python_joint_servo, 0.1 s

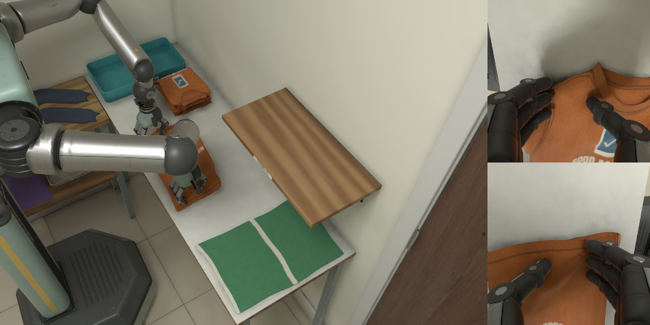R joints 86 30 -124 98 -54 -9 -27, 474 -179 787, 1 1 -100, -100 -4 -1, 43, tips 0 -31 145, 23 30 146, 0 30 146, -23 29 146. L joints 85 23 -124 97 -55 -9 -13, 461 124 785, 0 0 -100, 100 7 0, 44, tips 0 32 145, 23 -30 147, 0 -30 147, -23 -30 147. Torso joints 794. Base. Camera 175 -1086 2130, 30 54 -78, 88 -48 1
right.servo_j([1.493, 0.531, -2.171, 1.709, -0.934, -0.156, -0.465])
right.gripper.move(0.043)
right.move_thumb(0.000, -0.031, 0.145)
right.move_index(0.023, 0.030, 0.146)
right.move_middle(0.000, 0.030, 0.146)
right.move_ring(-0.023, 0.029, 0.146)
left.servo_j([1.480, 0.400, -2.161, 1.701, -0.953, -0.163, -0.222])
left.gripper.move(0.044)
left.move_thumb(0.000, 0.032, 0.145)
left.move_index(0.023, -0.030, 0.147)
left.move_middle(0.000, -0.030, 0.147)
left.move_ring(-0.023, -0.030, 0.147)
torso.move(0.794)
base.move(0.000, 0.000, 0.000)

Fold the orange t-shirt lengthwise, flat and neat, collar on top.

right.servo_j([1.488, 0.527, -2.176, 1.709, -0.930, -0.168, -0.467])
right.gripper.move(0.044)
right.move_thumb(0.000, -0.032, 0.145)
right.move_ring(-0.023, 0.030, 0.147)
left.servo_j([1.462, 0.404, -2.146, 1.694, -0.962, -0.174, -0.241])
left.move_ring(-0.023, -0.029, 0.147)
torso.move(0.793)
